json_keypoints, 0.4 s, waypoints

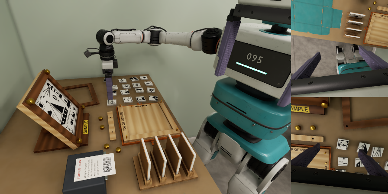R 454 -468 949, -1 2 -100, -36 -93 -2, 128. L 358 105 1238, 0 0 -100, 0 -100 0, 128. Base. Camera 708 259 1391, -46 -71 -53, -85 52 5
{"right": {"points": [455.3, -470.3, 1068.5, 480.8, -398.6, 949.8, 427.2, -536.5, 947.3]}, "left": {"points": [357.5, 104.8, 1357.5, 357.6, 30.5, 1237.7, 357.5, 178.5, 1237.4]}, "base": [0.0, 0.0, 0.000]}

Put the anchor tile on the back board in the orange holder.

{"right": {"points": [447.2, -477.2, 1071.2, 474.9, -409.1, 950.9, 419.3, -546.2, 951.5]}, "left": {"points": [357.8, 104.9, 1357.1, 358.0, 30.8, 1237.2, 357.7, 178.8, 1237.0]}}
